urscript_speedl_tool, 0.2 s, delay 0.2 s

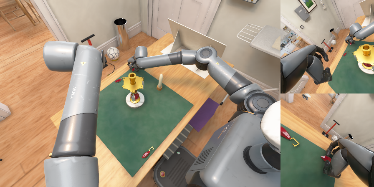R -70 745 688, 9 99 -6, -62 10 78, 5, tips 17 30 107, 25 58 109, 6 44 67, -13 41 59. L -210 415 361, 0 100 1, 27 1 -96, 10, tips 17 -28 108, 26 -65 109, 6 -44 75, -13 -40 66. Camera 762, -3 84 54, 100 3 0

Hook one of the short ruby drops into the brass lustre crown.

speedl(in_tool([-0.002, -0.003, -0.036, 0.00, 0.00, 0.00]), a=5) # right
rq_move(255) # right
set_thumb([0.000, 0.000, 0.000]) # right
set_index([0.000, 0.000, 0.000]) # right
set_middle([0.000, 0.000, 0.000]) # right
set_ring([0.000, 0.000, 0.000]) # right
speedl(in_tool([0.000, 0.000, 0.000, 0.00, 0.00, 0.00]), a=5) # left
rq_move(227) # left
set_thumb([0.000, 0.000, 0.000]) # left
set_index([0.000, 0.000, 0.000]) # left
set_middle([0.000, 0.000, 0.000]) # left
set_ring([0.000, 0.000, 0.000]) # left
